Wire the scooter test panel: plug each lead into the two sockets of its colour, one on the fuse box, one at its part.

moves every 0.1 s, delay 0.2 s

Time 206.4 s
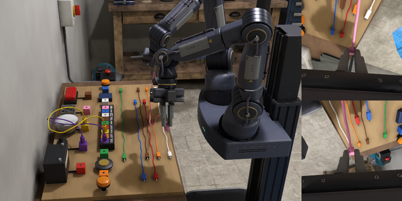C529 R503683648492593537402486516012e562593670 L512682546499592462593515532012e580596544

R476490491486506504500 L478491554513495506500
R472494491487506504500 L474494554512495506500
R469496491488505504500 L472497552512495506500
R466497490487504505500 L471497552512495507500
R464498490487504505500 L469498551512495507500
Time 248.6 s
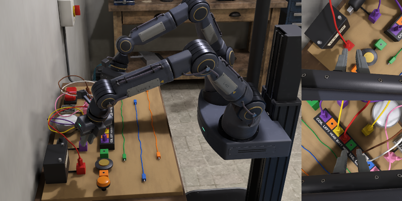C529 R458691603474594477414488550021e544607636 L447691527470594517576513563021e538616538

R505499551517493494500e497502499 L520499513484507492500e502487525
R506500555517493495500 L522499515483507492500
R506500558518493495500 L523499515483508492500
R506500558518493494500 L523500515483508492500
R506502558518494494500e494504500 L523501514483507492500
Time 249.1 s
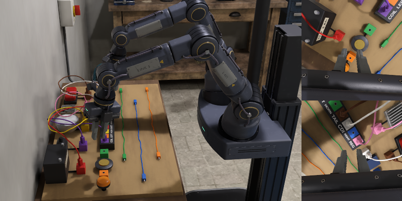C529 R460691630484599505407483534021e543607637 L457691534484598491586518547021e541609550

R506504556517494495500e494505497 L523504514484507491500
R506507555518493495500e493507495 L522508514484508491500
R505511552518493495500e491508493 L521511513483508492500
R505515548518493494500e489512490 L519515513483508492500
R504516542517493494500e488515487 L517516511484507492500
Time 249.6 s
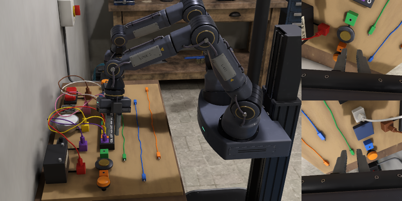C529 R463694659492593535403485517021e540609636 L469694541495593464594516529021e542606562

R504518537518493495500 L515518509484507492500
R503518530518493495500 L513518507484507492500
R503518522518493495500 L510518506483508492500
R502516514517493495500 L506516504483508492500
R502514507517493495500 L504513502484507492500
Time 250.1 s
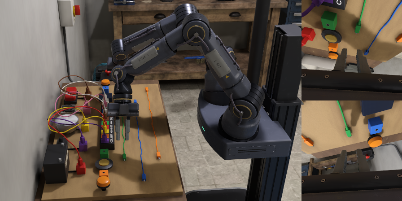C529 R464703676495580559400492502021e535616630 L475703545501580440599509514021e538608573

R501511502515494496500 L502510500486506493500
R501506499510496497500 L501506501491504496500
hold
hold
hold
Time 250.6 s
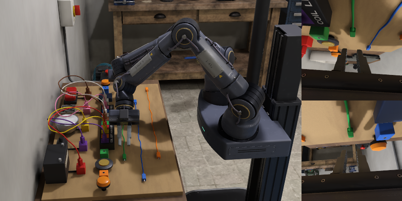C529 R464709679493564576400500491021e533629618 L476709546502564423600500502021e531616586

hold
hold
hold
L501500499
R501500500
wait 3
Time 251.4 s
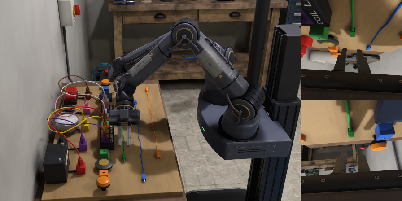C529 R464709679493564576400500491021e533629618 L476709545502564423600500502021e531616586

R501511500 L500511500
R500522500 L500523500
R500525500 L500526500
R500520500 L500521500
R501512500 L501512501
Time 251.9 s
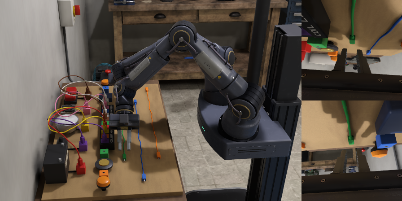C529 R464716679493564576400500491021e530633617 L476716545502564423600500503021e527620588

R501506500 L501506501e495504497
Re499505497
hold
hold
R501499500500500500479 L501499500500500500479
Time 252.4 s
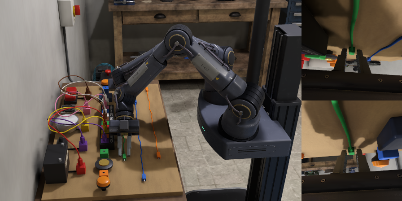C529 R464720678493564576400500491021e529636616 L476720545502564423600500502021e525622587

hold
R501500500 L501500500
hold
hold
hold
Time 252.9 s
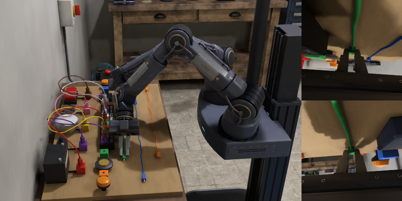C529 R464720678493564576400500491012e529636616 L476720545502564423600500502012e525622587

R501486500498501502500 L501486501502499502500
R502471499496503503500 L502470502504497503500
R503457498492506506500 L503457502507494506500
R504454497489509508500 L503454502510491509500
R504453493487511509500 L503453501512490511500
R505456489487510509500e519470519 L503455501512490510500
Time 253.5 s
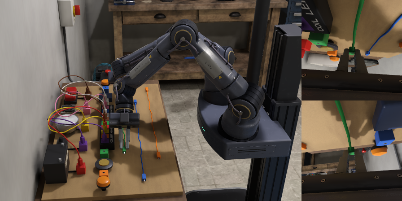C529 R464707678494570571400493497012e535623622 L476707546502570429599506509012e534611580

R505458483487510509500e520475516 L503458500512490510500
R505460478486511509500e520478514 L503460500512489511500
R505465473486511509500e518482512 L503465500512489511500
R504469469487510509500 L501468500512490510500
R503473464487510509500 L500472500512490510500
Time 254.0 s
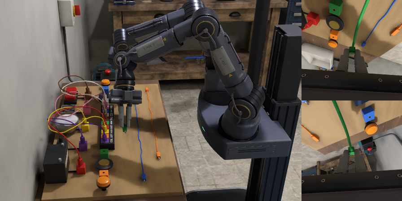C529 R466687670493583555404480517012e544611629 L477687546499583444594519528012e547602570

R502477462487511509500 L499477499512490510500
R501482460487511509500 L497483500512490511500
R499486458487510510500 L495487500512490511500
R498492457486510510500e509500494 L494491499512489511500
R496495455486510509500 L492494499513489511500
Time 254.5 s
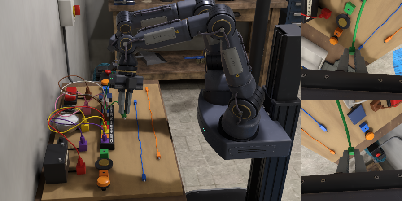C529 R467674652487592536413472541012e552605633 L477674546491592463582528549012e557598562

R495497455487510509500 L491497500513490510500
R494498456487510509500 L490498500512490510500
R494498458486510510500 L490498500512490511500
R493498458486510510500e506505489 L489498500512490511500
R493498461487510509500 L489498501512490511500
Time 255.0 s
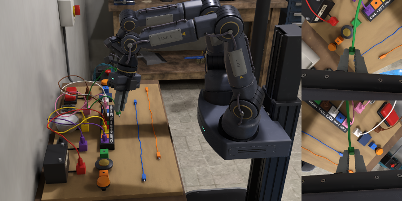C529 R464671626475596515430471565012e557606628 L471671545477596483563528572012e562597555

R492499463487510509500 L489498501512490511500
R492498467486510510500 L489498501512490511500
R493500471486510510500 L490499502512490510500
R493507475486510509500 L490506503512490510500
R493516479487510509500 L490516503512491511500
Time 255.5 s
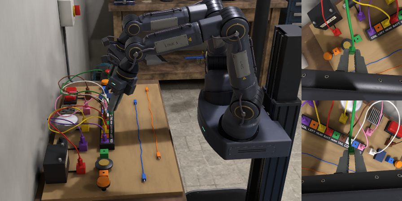C529 R460671607461592500446478581012e560608624 L465671545462592497545521586012e564597552

R492527485487510510500e505509487 L491527503512490511500
R493534490487510510500e503509488 L492534503512490511500
R495541495487510509500e498508491 L494541504512490510500
R496543498488509508500e492506495 L496544503510491509500
R498543500493505505500e486507497 L499543502506495506500
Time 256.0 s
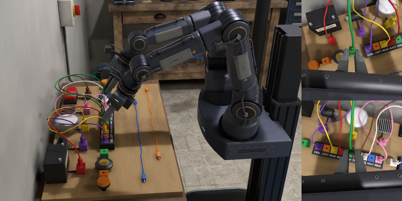C529 R456682597445582487466492594012e563612618 L460682546444583508526508596012e563599548

R500541501 L501540501
R501533501 L501533501
R501523501500500500500 L501524501
R501512501 L501512501
hold
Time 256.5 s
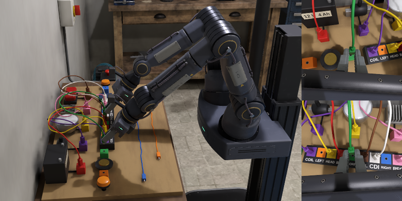C529 R455705596438577483474500597012e555616617 L459705547437576511517500598012e553606539

hold
hold
hold
hold
R501498502 L500499502
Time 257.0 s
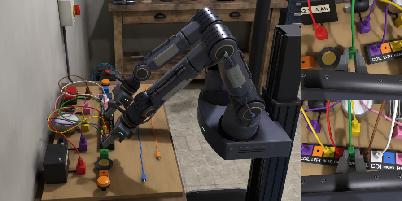C529 R455707596438577483474500597012e554616617 L459707547437576511517500598012e552607538

hold
hold
hold
hold
L501498501
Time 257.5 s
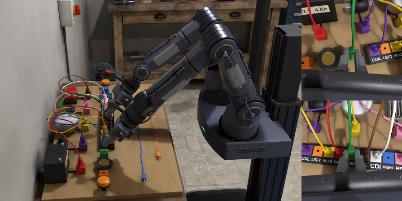C529 R455706596438577483474500597012e554616617 L458707547437576511517500598012e552607538

hold
hold
hold
R501504500 L501504500
R500508500 L501508500
R500509500 L501509501
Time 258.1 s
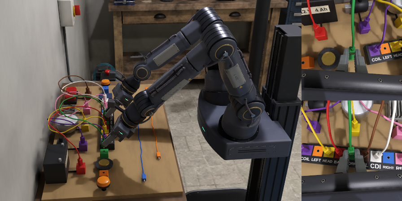C529 R455706596438577483474500597012e554616617 L458706547437577511517500598012e552607539

R501508501 L501507501
R501509501 L501508501
R501512501 L501512501
R501516501 L501517501
R501519501 L501520501
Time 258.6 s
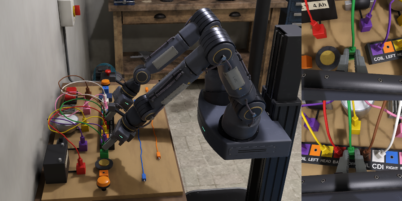C529 R455711596437576483474500597012e551617617 L458711547436576511517500598012e550610535

R501517501 L501518501
L501516501
R501508501 L501508501500500496500
R501500501 L501500501
R501498501 L501498501
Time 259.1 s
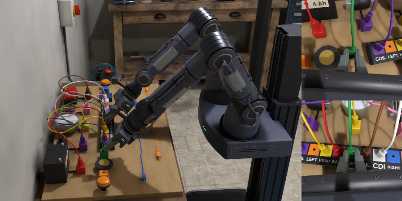C529 R455712596434574483474500597012e550617618 L458712547434574511517500599012e549611533

R501498501 L501497501
hold
R501498501
hold
hold
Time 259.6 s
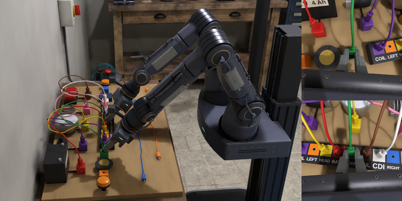C529 R454712596438577483474500597012e551617617 L458712547437577511517500599012e549610536

hold
R501498501500500500510 L502498501500500500510
R501498501500500500506 L502498501500500500506
hold
hold
hold
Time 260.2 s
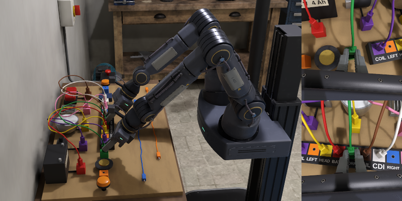C529 R454712596438577483474500597016e551617617 L458712547437577511517500599020e549610536

L500500501
R503493502 L503493501
R508480503 L508480500499500500500
R510472503503497498500 L510472500497503497500
R507471504508493494500 L507471500492507493500
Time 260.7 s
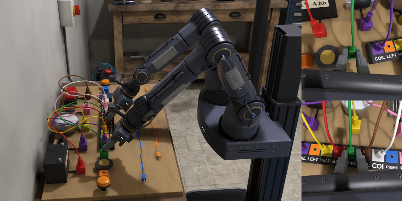C529 R456708596438577483474500597018e554616617 L460708546437577511517500599018e552607538

R504474506512491492500e509502494 L504474499489509490500
R503475509514490491500e505501496 L504474497488509489500
R507478512514490491503e500498501 L508476494488509489503
R508480517513490490500e497496505 L511480492488510489500e502495516
R509486520513489490500e495497506 L513487491488510489500e500497513
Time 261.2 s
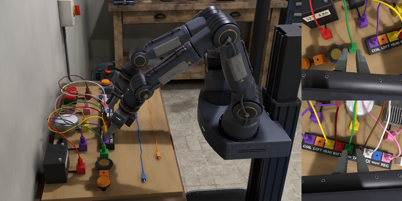C529 R458695599450586490460487591018e559615616 L462696545450586506531512594018e556601549

R510493523514489490500e494498506 L514493490487510489500e498499510
R512498525514490491500 L515498488487510488500
R513500526513490491500 L516499487488510488500
R514500528513490490500 L518499486488510489500
R514500530514489490500 L519499486488510489500
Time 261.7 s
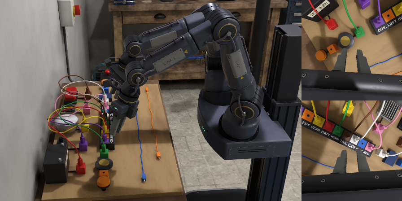C529 R464691611467594506439474575021e557612620 L470691538470595492553524582021e556599555

R515499530514489491500 L519499486488509489500
R515500531514490491500 L519499485488509489500
R515500531513490491500e499501499 L519500485488510489500
R515501530513490490500 L520502485488510489500
R515504529513490490500 L519504486488510489500
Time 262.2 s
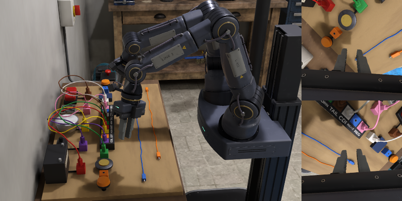C529 R470691625480595523423470556021e556611622 L479691531485596477569527567021e556599557

R514507528514490491500 L518507487488510489500
R513510528514489491500 L517510486487510489500
R513513526514489491500 L516512487487510489500
R512514524513490491500 L515513489488510489500
R510515521513490491500 L514514490488509489500
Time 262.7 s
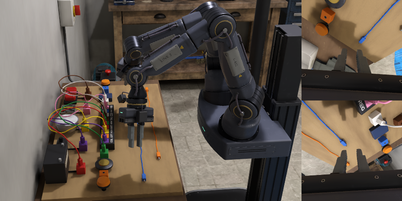C529 R477695639490590543409474533021e556612621 L488695523498590457585524547021e555599560

R509516519514490490500 L512515491488509489500
R508516515514490490500e495518483 L509516494488510489500
R506515512513489491500e496519482 L508515495488510489500
R504513507513489491500 L505513497488510490500
R503512504513490491500 L504512499488509490500
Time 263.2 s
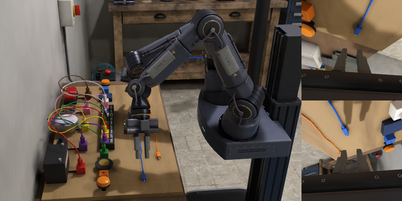C529 R482704649495577564401487507021e554620613 L494704518506577436596512524021e545604569

R502511502513490491500 L502510501488509490500
R501507501510493494500 L501507501491507492500
R501503501505496497500
hold
L501498501500500500500
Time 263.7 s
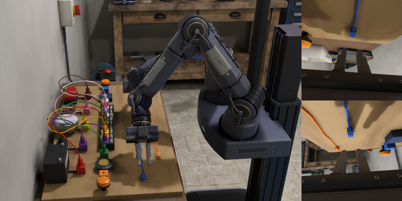C529 R482709650493564577400500492021e552628607 L494709517507564424600500510021e536609578

L501499501
R501506500 L500506501
R500518500 L500518500e488511498
R500525500 L500524500e484514496
R500524500 L500523500e485513495
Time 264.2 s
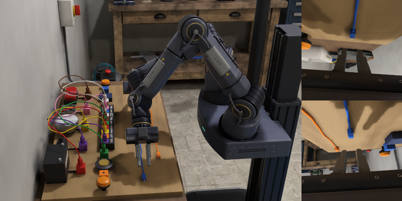C529 R482712650493564576400499491021e551630606 L494712517507564424600500510021e534611578

R501516500 L501516501e489509495
R501510500 L501510501
R501504500 L501504500
R501501501
hold
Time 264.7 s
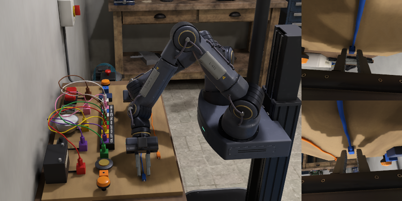C529 R482720650493564576400500491021e549635604 L494720517508564424600500510021e529616576

R501500501500500500479 L501499501500501500479
hold
L501499501500500500500
hold
hold
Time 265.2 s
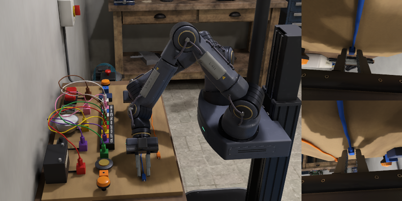C529 R482720650493564577400500491013e549635604 L494720517507564424600500509017e529616576

hold
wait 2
R501485500498501501500 L501485502502499502500
R502471499495503503500 L502470503504497504500
R504461500491506506500e513468517 L503460504507493507500
R504457501488508508500e514465522 L503457506509491510500
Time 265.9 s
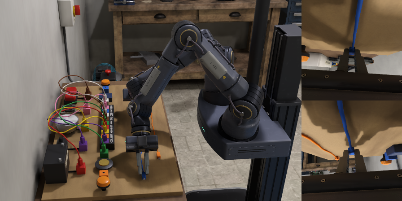C529 R482714649493566574400498493012e550630606 L494714517507567426599502511012e534611574

R503458504487509508500e513465526 L502457511511490511500
R502459506487510508500e512468528 L501459517511489511500
R502462509487510508500e512471528 L500462525511489511500
R501465510487510508500e512473528 L500464531511490511500
R501468513487510509500e512476529 L499467537511490511500
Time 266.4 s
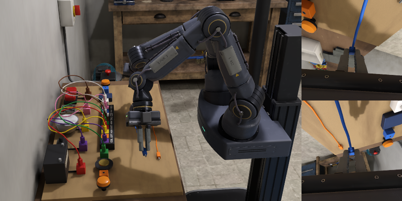C529 R483693651494581558402484512012e558612620 L495693525505581441593517531012e555599563

R500471514486510509500e511478530 L497471543511489512500
R497476515486509509500 L494475548511489512500
R494479516487510508500 L491478551512490512500
R491484516487510508500 L488484553512490511500
R488488516487509509500 L485488554512490511500
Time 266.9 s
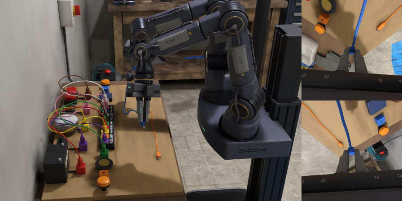C529 R482679658489592538410475534012e563601635 L492678547496591459581528552012e566595561

R485492516487509509500 L482493555511490511500
R483495516487509508500 L480496554511490511500
R481497516487509508500 L478497554511490511500
R480497516487509509500 L477497554511491511500
R479498514487509509500 L476498553511491511500
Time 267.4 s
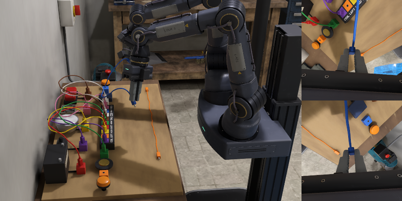C529 R475675666481596520420473553012e562597646 L483675572485595474565529570012e565595566

R479498513487509509500e488500516 L476498551511490511500e490504523
R478498513487510509500e487501516 L474498550512490512500e490505524
R478498512487510509500 L474498547512490512500
R478498509487509509500 L475498541512490512500
R478499507486509509500 L476499537511490512500
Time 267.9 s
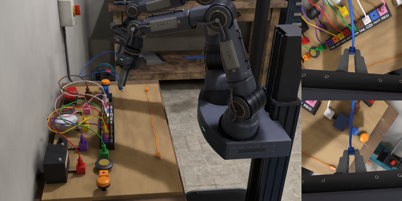C529 R463675673468595502435476572012e556596656 L470674600469594489546525585012e559597577

R480504506486510509500 L478505532511490512500
R482511504487510509500 L481512526511490512500
R484521501487510509500 L483521519512490512500
R486528499486509509500 L485529512512490512500
R489536497486509509500 L488536506512490512500
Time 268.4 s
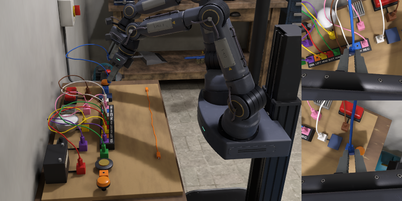C529 R451679676451586485454488588012e549597667 L457679618449586501522512597012e555601589

R493538497488509508500e481509524 L492539503510491511500
R498540498492506505500e479511521 L496540500507494507500
R500539498 L499539499
R501533498 L501532498
R501524499 L502524499
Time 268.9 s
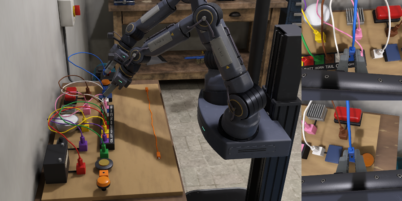C529 R447700676440576478466500594012e539602679 L452700620436577505508500600012e550607601

R502513499 L502513500
hold
L501499499
hold
hold
